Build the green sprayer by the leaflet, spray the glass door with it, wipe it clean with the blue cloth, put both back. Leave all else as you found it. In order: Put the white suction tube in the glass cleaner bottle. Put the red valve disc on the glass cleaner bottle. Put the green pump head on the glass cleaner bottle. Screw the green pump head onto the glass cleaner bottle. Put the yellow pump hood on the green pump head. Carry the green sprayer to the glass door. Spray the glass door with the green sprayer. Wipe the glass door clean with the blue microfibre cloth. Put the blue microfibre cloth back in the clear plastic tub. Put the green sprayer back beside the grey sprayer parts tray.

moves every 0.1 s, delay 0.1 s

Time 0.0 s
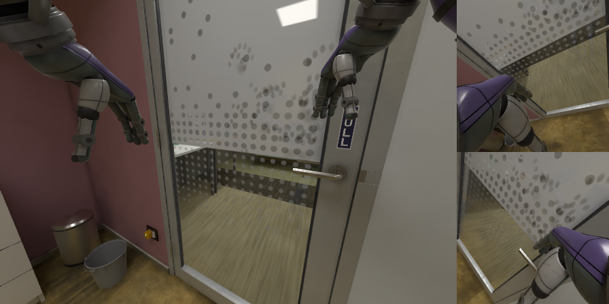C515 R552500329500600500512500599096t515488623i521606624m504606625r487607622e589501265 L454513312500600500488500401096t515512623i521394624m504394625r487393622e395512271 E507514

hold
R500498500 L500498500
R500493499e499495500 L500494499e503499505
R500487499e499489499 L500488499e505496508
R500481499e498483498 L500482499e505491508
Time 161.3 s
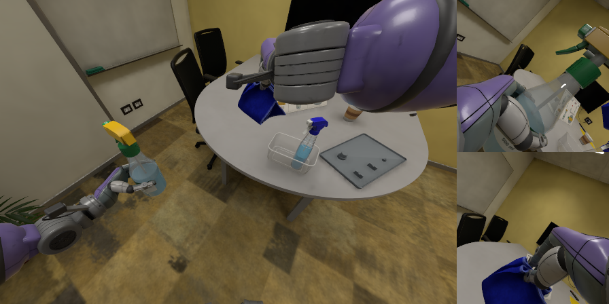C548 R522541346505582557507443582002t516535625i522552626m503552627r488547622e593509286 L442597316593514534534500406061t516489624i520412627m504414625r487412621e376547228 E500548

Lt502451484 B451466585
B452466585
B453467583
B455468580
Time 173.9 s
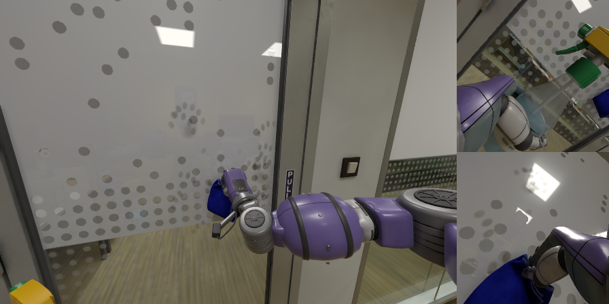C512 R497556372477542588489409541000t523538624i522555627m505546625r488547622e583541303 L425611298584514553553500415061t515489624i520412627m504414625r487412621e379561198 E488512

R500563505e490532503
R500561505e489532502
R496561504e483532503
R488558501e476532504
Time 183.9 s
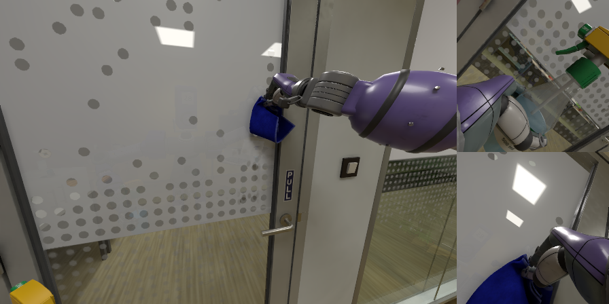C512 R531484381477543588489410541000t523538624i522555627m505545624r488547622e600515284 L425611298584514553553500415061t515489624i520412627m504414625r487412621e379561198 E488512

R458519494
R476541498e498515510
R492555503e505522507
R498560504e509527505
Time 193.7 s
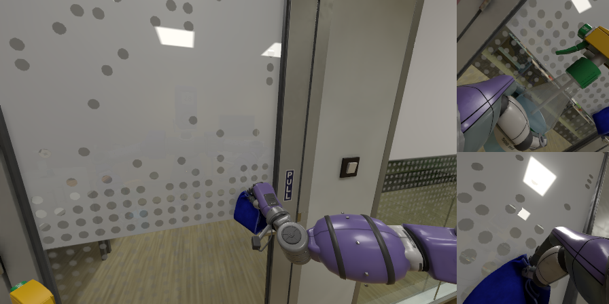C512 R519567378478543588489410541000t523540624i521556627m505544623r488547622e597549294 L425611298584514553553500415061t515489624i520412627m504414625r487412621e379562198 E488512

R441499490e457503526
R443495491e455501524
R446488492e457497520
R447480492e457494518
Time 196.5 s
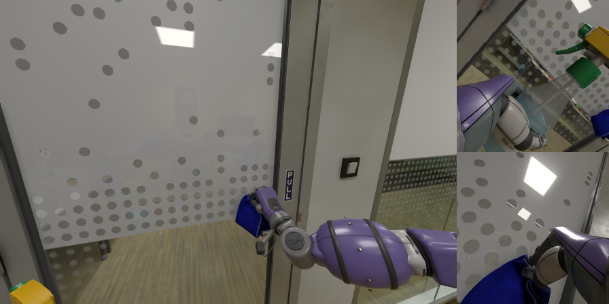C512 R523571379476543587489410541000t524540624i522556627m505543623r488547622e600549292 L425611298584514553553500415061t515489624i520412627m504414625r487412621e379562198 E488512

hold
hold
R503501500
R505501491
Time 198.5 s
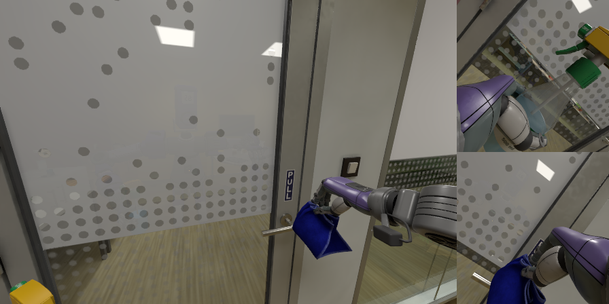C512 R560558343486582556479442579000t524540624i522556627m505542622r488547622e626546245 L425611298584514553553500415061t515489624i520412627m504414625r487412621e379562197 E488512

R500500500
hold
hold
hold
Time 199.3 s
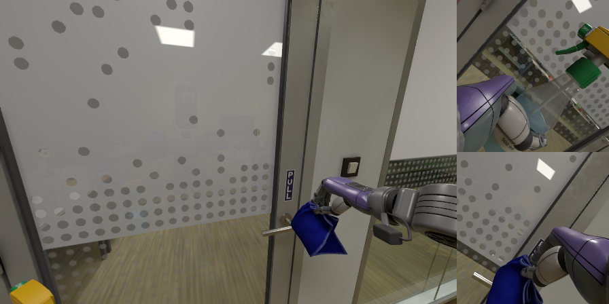C512 R560558343486582555479443580000t524540624i522556627m505542622r488547622e626546245 L425611298584514553553500415061t515489624i520412627m504414625r487412621e379562197 E488512

Lm501521496r500508499
hold
hold
hold
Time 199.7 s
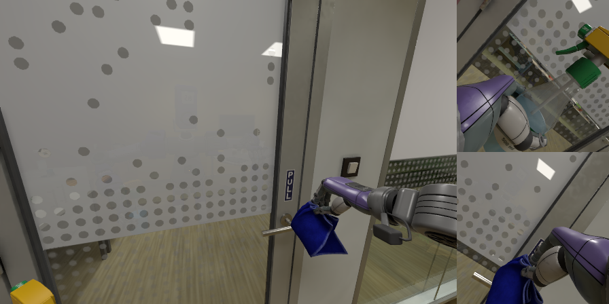C512 R560558343486582555479443580000t524540624i522556627m505542622r488547622e626546245 L425611298584514553553500415061t515489624i520412627m504414625r487412621e379562197 E488512

hold
hold
hold
hold
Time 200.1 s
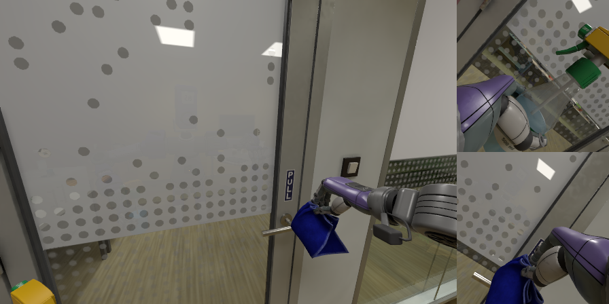C512 R560558343486582555479443580000t524540624i522556627m505542622r488547622e626546245 L425611298584514553553500415061t515489624i520411627m504414625r487412621e379562197 E488512

hold
hold
hold
hold
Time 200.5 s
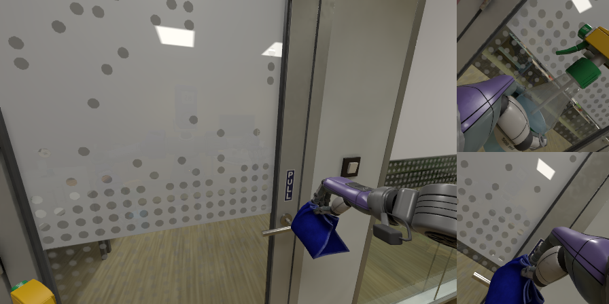C512 R560558343486582555479443580000t524540624i522556627m505542622r488547622e626546245 L425611298584514553553500415061t515489624i520411627m504414625r487412621e379562197 E488512

hold
hold
hold
E502505
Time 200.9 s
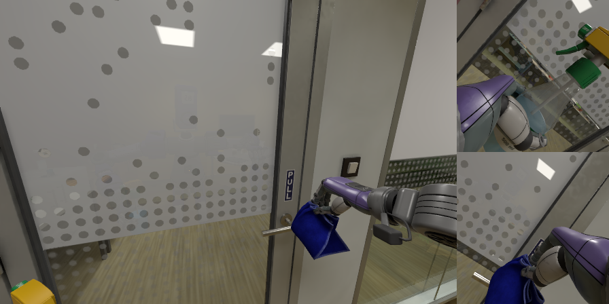C512 R560558343486582555479443580000t524540624i522556627m505542622r488547622e626546245 L425611298584514553553500415061t515489624i520411627m504414625r487412621e379562197 E488512

E509526
E519558
E530591
E537611
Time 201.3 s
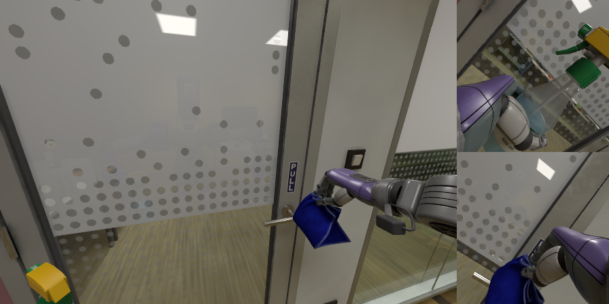C517 R564556341487582555481443580000t524540624i522556627m505542622r488547622e626544241 L427609300585514550551500414061t515489624i520411627m504414625r487412621e378560201 E490517

E537612
E530591
E519558
hold
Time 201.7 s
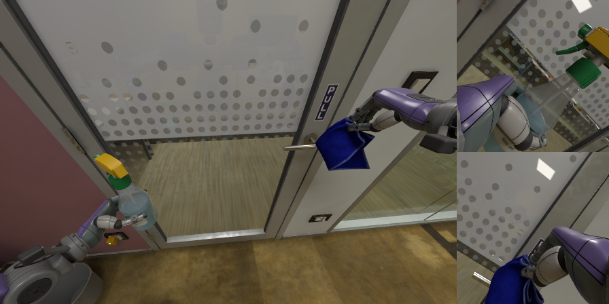C542 R580546333496582557494443582000t524540624i522556627m505542622r488547622e627534224 L439599312592514537537500407061t515489624i520411627m504414625r487412621e376550222 E498542

hold
hold
hold
hold
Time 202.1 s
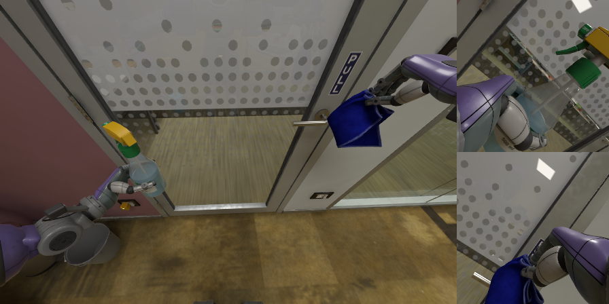C548 R583544331498582557497443582000t524540624i522556627m505542622r488547622e626532221 L442597316593514534534500406061t515489624i520411627m504414625r487412621e376548227 E500548

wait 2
B500499498
B501496495
B502493490
B502489484
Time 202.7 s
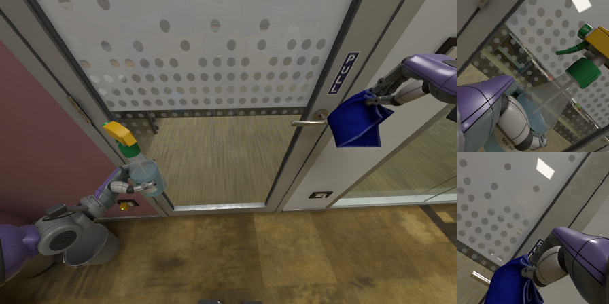C548 R583544331498582557497443582000t524540624i522556627m505542622r488547622e626532222 L442598316593514534534500406061t515489624i520411627m504414625r487412621e376548227 E500548

B503485478
B504481473
B504478468
B504475464
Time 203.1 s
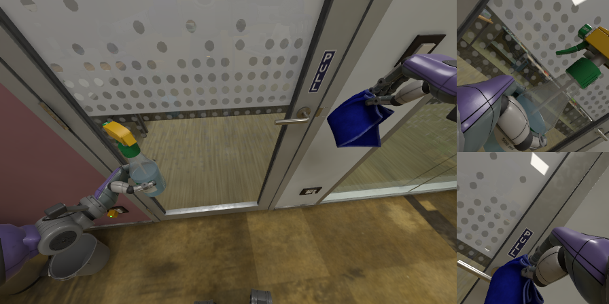C548 R583544331498582557497443582000t523540624i522556627m505542622r488547622e625532222 L442597316593514534534500406061t515489624i520411627m504414625r487412621e374548226 E500548

B505472459
B506470456
B506466452
B506464449
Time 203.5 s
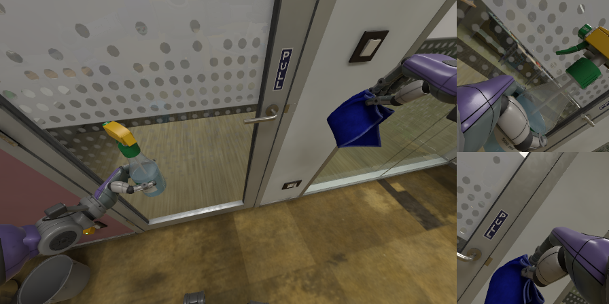C548 R583544331498582557496443582000t523540624i522556627m505542622r488547622e625532223 L442598316593514534534500406061t515489624i520411627m504414625r487412621e374548224 E500548

B506463446
B506461443
B506460442
B507459442
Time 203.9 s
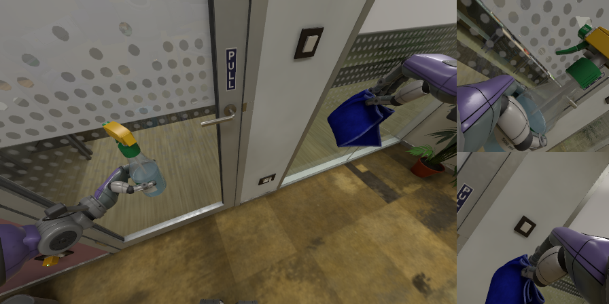C548 R583544331498582557496443582000t523540624i522556627m505542622r488547622e624532223 L442598316593514534534500406061t515489624i520411627m504414625r487412621e373548224 E500548

B507459441
B507459440
B507458439
B507459442
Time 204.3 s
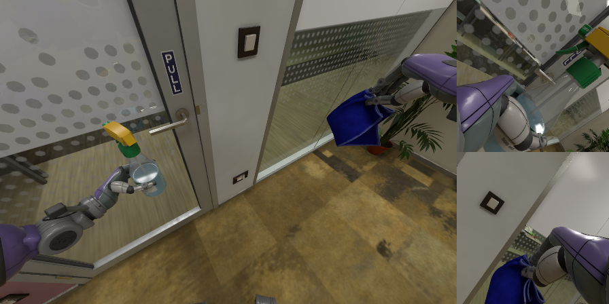C548 R583544331498582557496443582000t523540624i522556627m505542622r488547622e624532223 L442598316593514534534500406061t515489624i520411627m504414625r487412621e373548224 E500548

B506460443
B506462445
B506463445
B506465449
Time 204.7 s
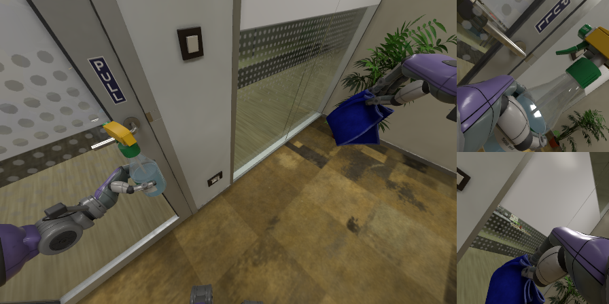C548 R583544331498582557496443582000t523540624i522556627m505543623r488547622e624532223 L442597316593514534534500406061t515489624i520411627m504414625r487412621e373548224 E500548

B506467453
B505470457
B505472460
B504475464
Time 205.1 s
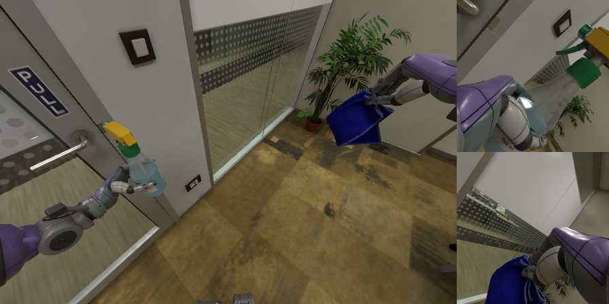C548 R583544331497582557496443582000t523540624i522556627m505543623r488547622e625532222 L442597316593514534534500406061t515489624i520411627m504414625r487412621e374548225 E500548

Ri495464481 B504478468
B504482474
B503486479
B502490484
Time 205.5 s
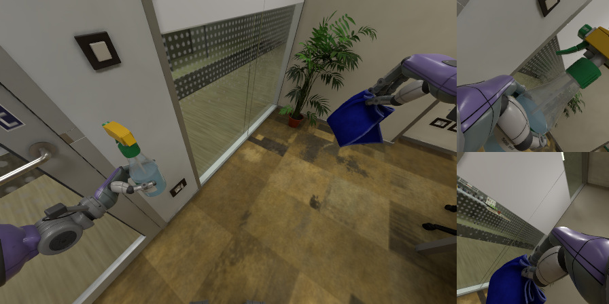C548 R583544331497582557496443582000t523540624i522556627m505543623r488547622e625532222 L442597316593514534534500406061t515489624i520411627m504414625r487412621e374548226 E500548

B501493489
B501496495
B503498495
B508497488
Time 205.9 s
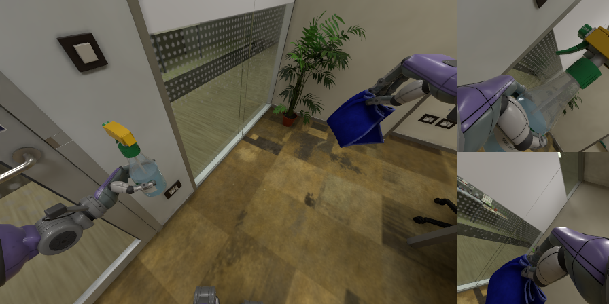C548 R583544331497582557496443582000t523540624i522556627m505543623r488547622e626532221 L442597316593514534534500406061t515489624i520411627m504414625r487412621e375548227 E500548

B514494478
B521490467
B527486457
B533484447
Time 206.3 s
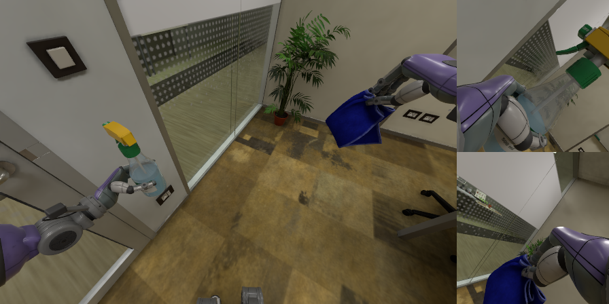C548 R583544331498582557496443582000t523540624i522556627m505543623r488547622e626532222 L442597316593514534534500406061t515489624i520411627m504414625r487412621e375548224 E500548

B538481440
B542479433
B545476427
B547475421
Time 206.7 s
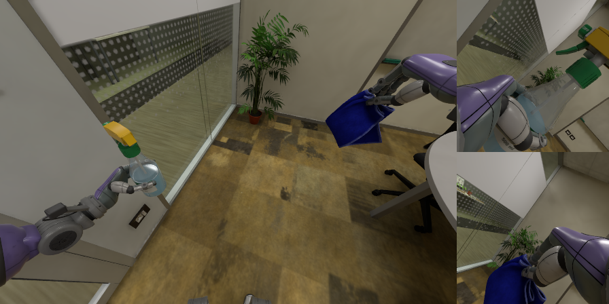C548 R583544331498582557496443582000t522540624i523556627m505543623r488547622e625532222 L442598316593514534534500406061t515489624i520411627m504414625r487412621e375548221 E500548

Lt502452484 B549474419
B552473415
B552473416
B551473417
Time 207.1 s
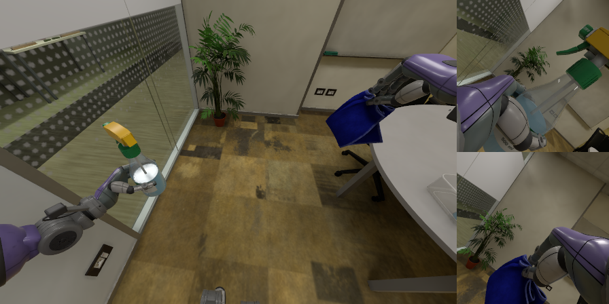C548 R583544331498582557496443582000t522540624i523556627m505543623r488547622e625532222 L442598316593514534534500406061t514489624i520412627m504414625r487412621e374548220 E500548

B550473418
B548475421
B546476424
B542478431
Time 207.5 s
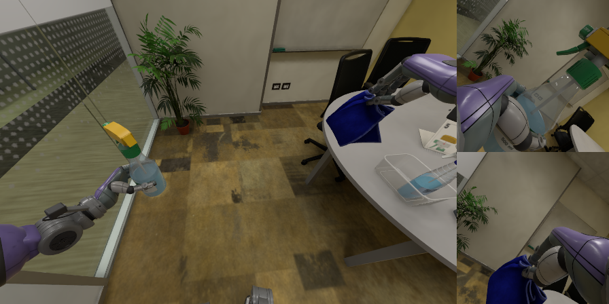C548 R583544331497582557496443582000t522540624i523556627m505544623r488547622e625532222 L442597316593514534534500406061t514489624i520412627m504414625r487412621e374548221 E500548

B538480438
B533484447
B528487454
Lt504452484 B522490464
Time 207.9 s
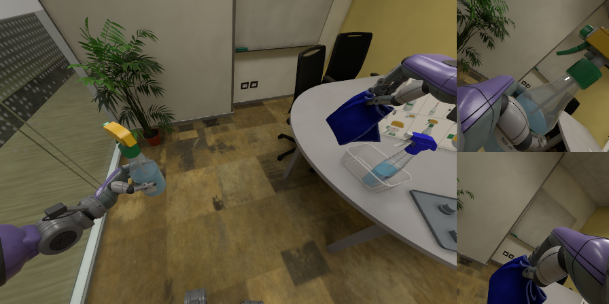C548 R583544331497582557496443582000t521540624i523556627m505544624r488547622e625532222 L442597316593514534534500406061t514489624i520412627m504414625r487412621e374548223 E500548

B516493475
B510495485
B504499493
B504502492
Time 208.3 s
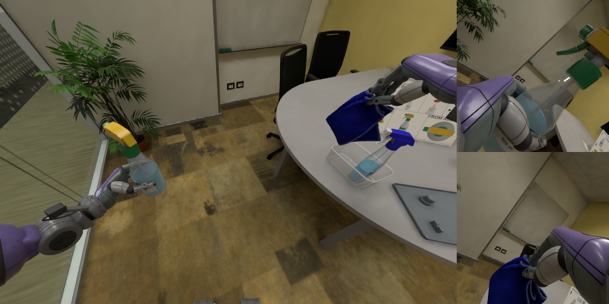C548 R583544331497582557496443582000t521540624i523556627m505545624r488547622e626532221 L442598315593514534534500406061t514489624i520412627m504414625r487412621e375548226 E500548

B510506484
B517510472
Lt505451484 B524513461
B530516451
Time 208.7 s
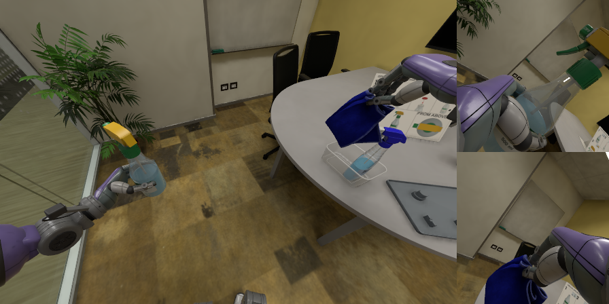C548 R583544331497582557496443582000t521540624i523556627m505545624r488547622e627532222 L441597316593514534534500406061t514489624i520412627m504414625r487412621e376548224 E500548

B535518443
B539520436
B544522429
B547524424
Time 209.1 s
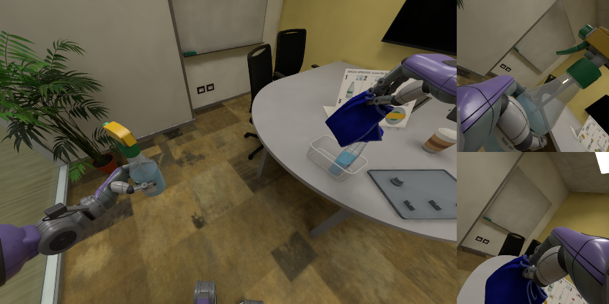C548 R583544331498582557496443582000t521540624i523556627m505545624r488547622e627532222 L442597316593514534534500406061t515489624i520411627m504414625r487412621e376548222 E500548

B551525418
B551525418
B552526415
B551526416
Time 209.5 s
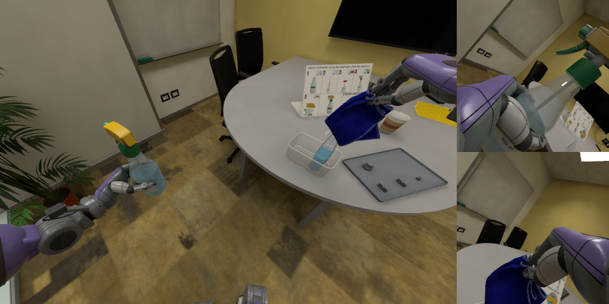C548 R583544331498582557496443582000t521540624i523556627m505545624r488547622e628532222 L442597316593514534534500406061t515489624i520411627m504414625r487412621e377548221 E500548

B551525417
B550525419
B548524422
B544522429
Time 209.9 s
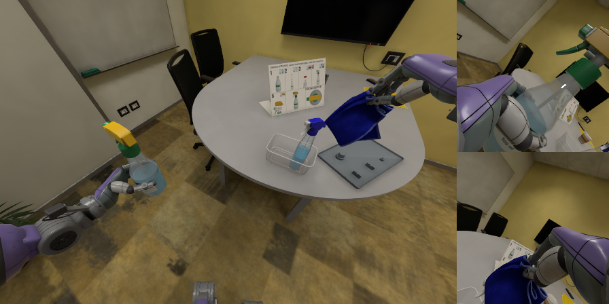C548 R583544331498582557496443582000t521540624i523556627m505546624r488547622e628532222 L442597316593514534534500406061t515489624i520411627m504414625r487412621e377548221 E500548

B539520437
B535518443
B529516451
B524513460
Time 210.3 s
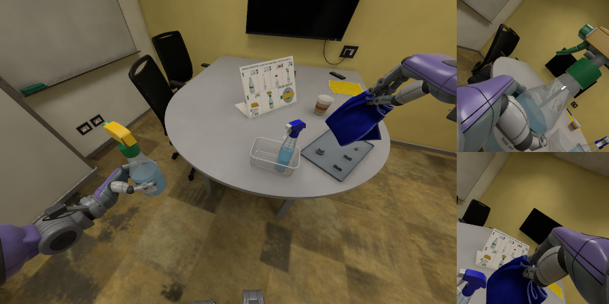C548 R583544331498582557496443582000t520540624i523556627m505546624r488547622e627532222 L442598316593514534534500406061t515489624i520411627m504414625r487412621e376548223 E500548

B517510471
B511506481
hold
hold
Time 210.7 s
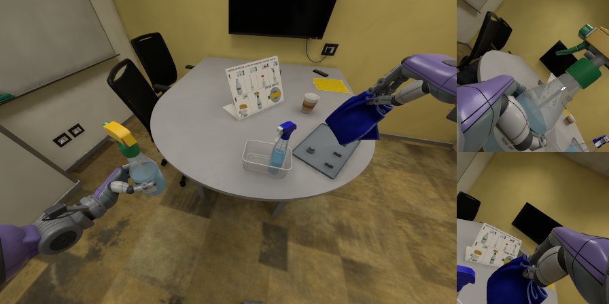C548 R583544331498582557496443582000t520540624i523556627m505546624r488547622e627532221 L442598315593514534534500406061t515489624i520411627m504414625r487412621e376548226 E500548

hold
Lt505451484i499522500
hold
hold
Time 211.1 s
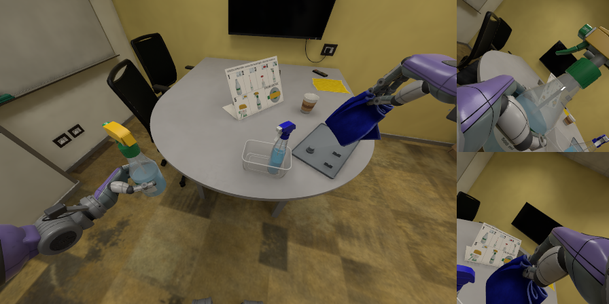C548 R583544331498582557496443582000t520540624i523556627m505546624r488547622e626532221 L442597316593514534534500406061t515489624i520411627m504414625r487412621e376548227 E500548

hold
hold
hold
hold
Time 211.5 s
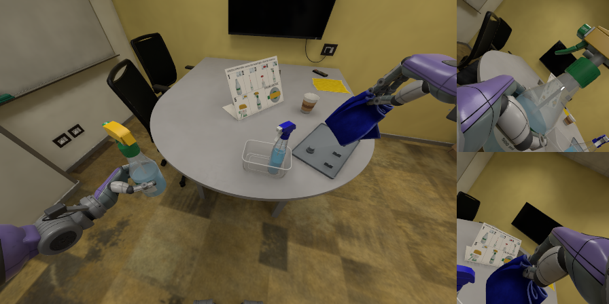C548 R583544331498582557496443582000t520540624i523556627m505546624r488547622e626532221 L442597316593514534534500406061t516489624i519411627m503414625r487412621e376548227 E500548

hold
hold
hold
hold
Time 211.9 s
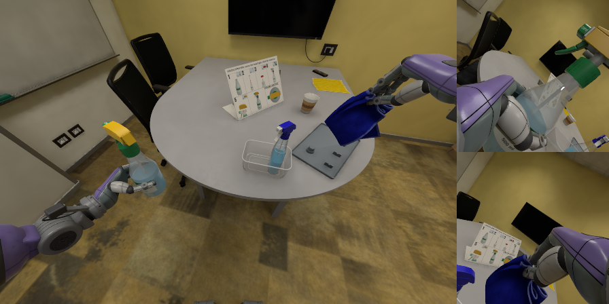C548 R583544331498582557496443582000t520540624i523556627m505546624r488547622e626532221 L442597316593514534534500406061t516489624i519411627m503414625r487412621e376548227 E500548

hold
hold
hold
hold
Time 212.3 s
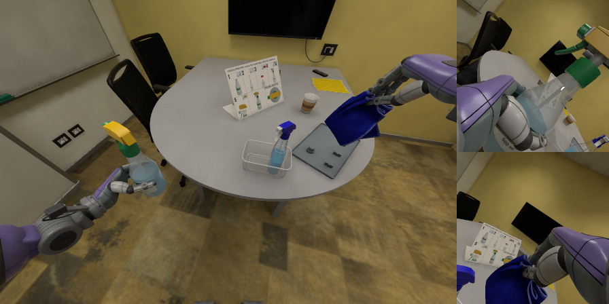C548 R583544331498582557496443582000t521540624i523556627m505546624r488547622e626532221 L442597316593514534534500406061t516489624i519411627m503414625r487412621e376548227 E500548

hold
hold
hold
hold
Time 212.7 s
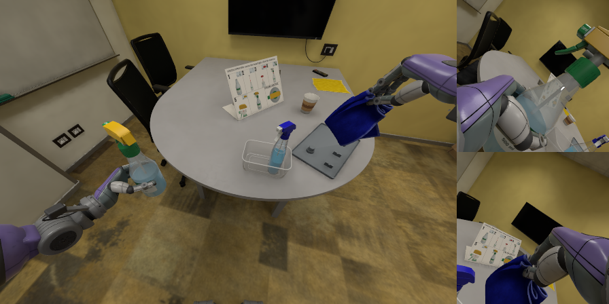C548 R583544331498582557496443582000t521540624i523556627m505546624r488547622e626532221 L442597316593514534534500406061t516489624i519411627m503414625r487412621e376548227 E500548

R489500504497502499500
R475500509494503498500
R461500515492505497500
R452501519490507497500
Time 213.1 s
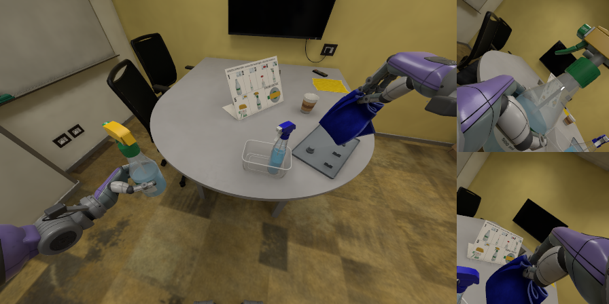C548 R577544333501585552498448585000t521540624i523556627m505546624r488547622e626530228 L442597316593514534534500406061t516489624i519411627m503414625r487412621e375548227 E500548

R447501520488508497500
R444501521487508496500e467469583 Lt503452483i501523499r501508500
R443501521487507496500e456469578
R444500522488507496500e448471571
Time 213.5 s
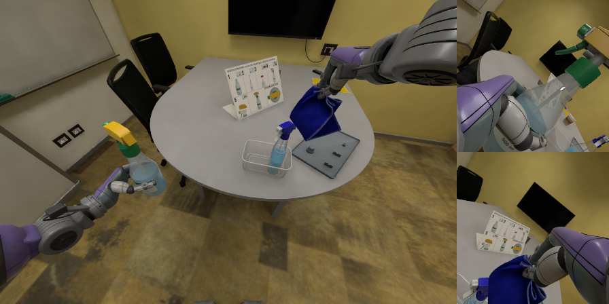C548 R556546341509593537505463593000t520540624i523556627m505546624r488547622e618521259 L442598316593514534534500406061t515489624i520412627m504414625r487412621e376548227 E500548

R445504523487508496500e442478563 Lt503451484i500520500
R447507525487508495500e438482555
R457519528486508495500e440492544
R467530532486508496500e444503536
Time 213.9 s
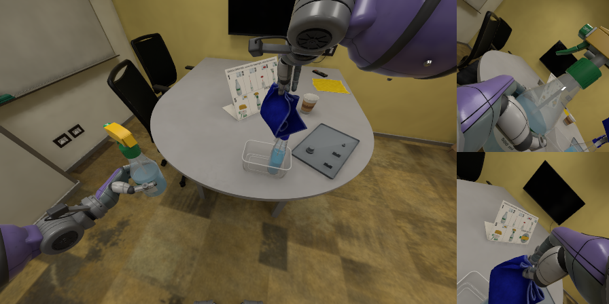C548 R534548351518597517514480597000t520540624i523556627m505546624r488547622e595511285 L442598316593514534534500406061t515489624i520412627m504414625r487412621e376549227 E500548

R481540533487508496500e453514528
R491546532488507496500e461521522
R499551524492505497500e475523514
R503555515496503499500e487526509
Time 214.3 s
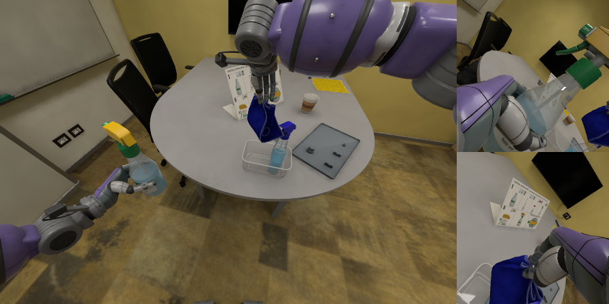C548 R527565362524597496525498597000t520540624i523556627m505546624r488547622e575515298 L442598316593514534534500406061t515489624i520412627m504414625r487412621e376548227 E500548

R507556507e499528504
R509555501500500500500e503527502
R509554498500500500500
R507551498
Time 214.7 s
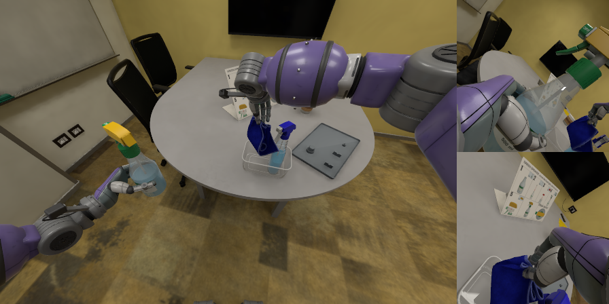C548 R530587365525596493526500596000t520540624i523556627m505546624r488547622e572525300 L442597316593514534534500406061t515489624i520412627m504414625r487412621e375548227 E500548

R505544498
R502539499
R501535499e495517500
R501536499e494517500
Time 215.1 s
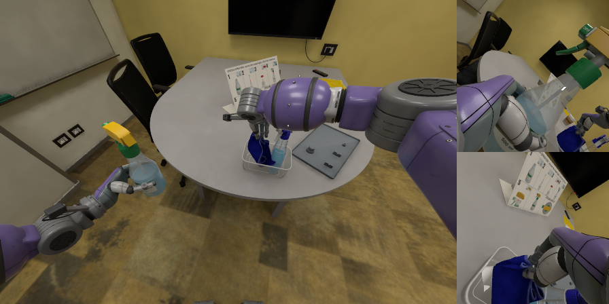C548 R531605364525597493527500596000t520540624i523556627m505546624r488547622e572536300 L442597316593514534534500406061t515489624i520412627m504414625r487412621e375548227 E500548

R501536500e493518500 Lt505451484
R501536500e493520500
R501530500e493517499
R501526499
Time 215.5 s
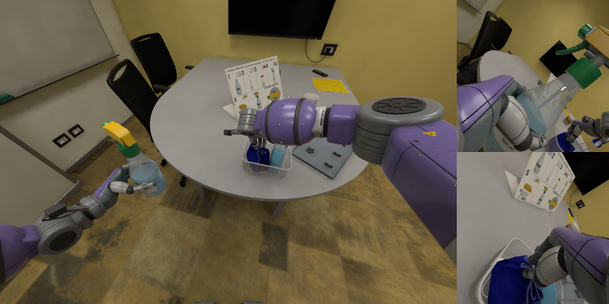C548 R532620364525597493527500596000t520540624i523556627m505546624r488547622e569543300 L442597315593514534534500406061t515489624i520412627m504414625r487412621e376548227 E500548

R500515499
R500507499
hold
hold
